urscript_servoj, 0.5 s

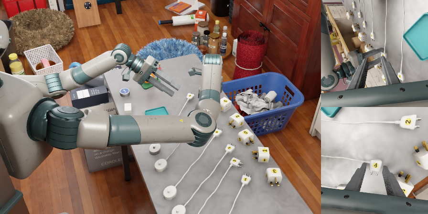R joints 64 50 -56 74 70 -98 115, 678 -475 17, 0 0 -100, 99 -11 0, 47. L joints 56 -10 -52 83 55 -65 73, 611 -340 146, 16 -82 -54, -1 55 -84, 37. Torso joints 640. Camera -546 -887 1151, 67 35 -65, 45 -89 -2
servoj([1.1240, 0.8694, -0.9848, 1.3003, 1.2263, -1.7100, 2.0071]) # right
rq_move(161) # right
servoj([0.9766, -0.1660, -0.9060, 1.4501, 0.9613, -1.1294, 1.2779]) # left
rq_move(181) # left
set_torso([0.640])

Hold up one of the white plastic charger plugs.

servoj([1.1198, 0.8709, -0.9806, 1.2980, 1.2319, -1.7040, 2.0032]) # right
rq_move(217) # right
